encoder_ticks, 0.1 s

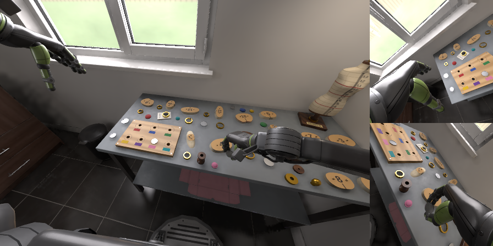R joints 82 59 -88 135 -126 66 -124, 393 -136 90, 0 0 -100, 89 46 0, 25, tips 15 26 124, 24 66 125, 7 68 125, -10 42 56, -22 42 51. L joints 114 77 -70 99 88 -98 22, 424 419 361, 0 0 -100, -100 0 0, 96, tips 15 12 123, 21 -106 124, 4 -106 125, -13 -107 122, -28 -104 102. Torso joints 318. Base. Head 7 45. Camera 102 11 529, 71 9 -70, 13 -99 0
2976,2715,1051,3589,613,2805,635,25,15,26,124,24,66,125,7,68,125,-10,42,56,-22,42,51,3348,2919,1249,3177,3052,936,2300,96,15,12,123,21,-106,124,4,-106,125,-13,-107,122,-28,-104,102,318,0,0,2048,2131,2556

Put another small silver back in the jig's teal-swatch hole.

2975,2586,1056,3543,589,2859,696,10,15,36,122,23,61,124,6,62,123,-10,43,55,-21,42,51,3348,2919,1249,3177,3053,936,2299,96,15,12,123,21,-106,124,4,-106,125,-13,-107,122,-28,-104,102,318,0,0,2048,2131,2556
